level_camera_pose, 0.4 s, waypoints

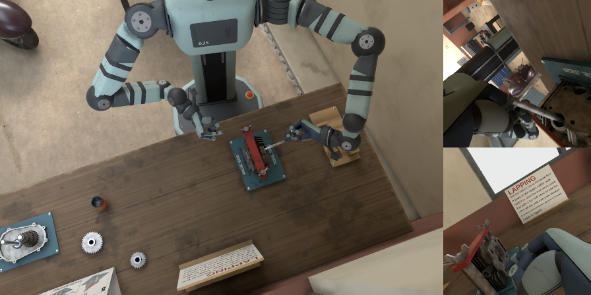R -27 1235 455, 97 17 -16, -16 2 -99, 0, tips 17 37 67, 15 40 104, 5 37 62, -8 34 55. L 190 1194 415, -91 28 -30, 23 -24 -94, 0, tips 12 -52 97, 18 -36 103, 4 -24 94, -9 -37 47. Base. Camera 1335, -2 95 31, 100 2 0
R493809364597517484484502401000t500500500i500500500m500500500r500500500 L548798354409528470523476406000t500500500i500500500m500500500r500500500 B500500500

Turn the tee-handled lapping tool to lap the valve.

R493808364597517484484501401000i500499500 L548801358409529470487412455000t506481485i496515491m500501499r500501500
